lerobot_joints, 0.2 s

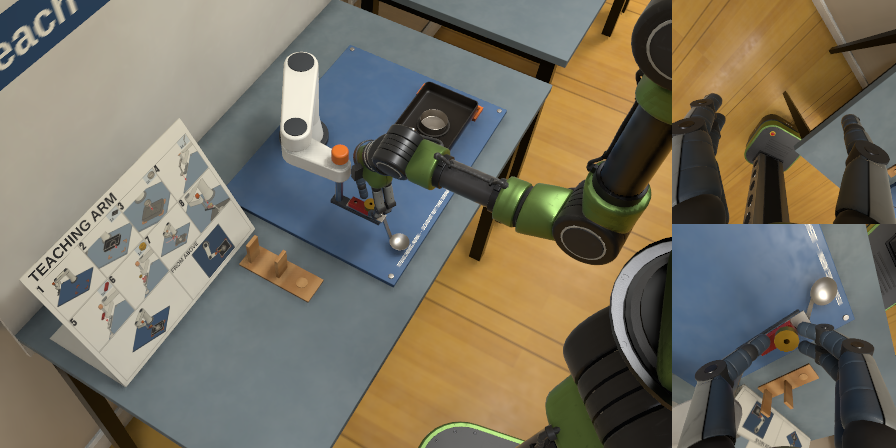R joints 15 -5 90 -21 -49 -147, 469 -352 900, 0 0 -100, -77 64 0, 30, tips 0 -24 146, 12 23 147, -12 23 146. L joints 32 15 75 46 -86 85, 551 403 958, 14 -3 -99, 51 -85 10, 126, tips 0 75 145, 12 -74 147, -12 -74 147. Torso joints 827. Base. Camera 248 507 2092, 18 -54 -82, -94 -33 1
{"right_j1.pos": 14.7, "right_j2.pos": -5.1, "right_j3.pos": 90.0, "right_j4.pos": -20.7, "right_j5.pos": -49.2, "right_j6.pos": -146.5, "right_grip.pos": 24, "right_thumb_x.pos": 0.0, "right_thumb_y.pos": -24.3, "right_thumb_z.pos": 145.6, "right_index_x.pos": 11.5, "right_index_y.pos": 22.8, "right_index_z.pos": 146.6, "right_middle_x.pos": -11.5, "right_middle_y.pos": 23.2, "right_middle_z.pos": 146.2, "left_j1.pos": 32.0, "left_j2.pos": 14.6, "left_j3.pos": 74.6, "left_j4.pos": 46.1, "left_j5.pos": -85.7, "left_j6.pos": 84.7, "left_grip.pos": 100, "left_thumb_x.pos": 0.0, "left_thumb_y.pos": 75.2, "left_thumb_z.pos": 145.4, "left_index_x.pos": 11.5, "left_index_y.pos": -74.1, "left_index_z.pos": 146.5, "left_middle_x.pos": -11.5, "left_middle_y.pos": -74.1, "left_middle_z.pos": 146.5, "t1.pos": 826.8, "forward.pos": 0.0, "left.pos": 0.0, "turn_left.pos": 0.0}

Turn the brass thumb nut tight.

{"right_j1.pos": 14.7, "right_j2.pos": -5.2, "right_j3.pos": 89.9, "right_j4.pos": -20.8, "right_j5.pos": -49.0, "right_j6.pos": -146.3, "right_grip.pos": 24, "right_thumb_x.pos": 0.0, "right_thumb_y.pos": -23.9, "right_thumb_z.pos": 145.6, "right_index_x.pos": 11.5, "right_index_y.pos": 22.7, "right_index_z.pos": 146.5, "right_middle_x.pos": -11.5, "right_middle_y.pos": 22.9, "right_middle_z.pos": 146.1, "left_j1.pos": 32.0, "left_j2.pos": 14.6, "left_j3.pos": 74.6, "left_j4.pos": 46.1, "left_j5.pos": -85.7, "left_j6.pos": 84.7, "left_grip.pos": 100, "left_thumb_x.pos": 0.0, "left_thumb_y.pos": 75.2, "left_thumb_z.pos": 145.4, "left_index_x.pos": 11.5, "left_index_y.pos": -74.1, "left_index_z.pos": 146.5, "left_middle_x.pos": -11.5, "left_middle_y.pos": -74.1, "left_middle_z.pos": 146.5, "t1.pos": 826.8, "forward.pos": -0.1, "left.pos": 0.0, "turn_left.pos": 0.0}
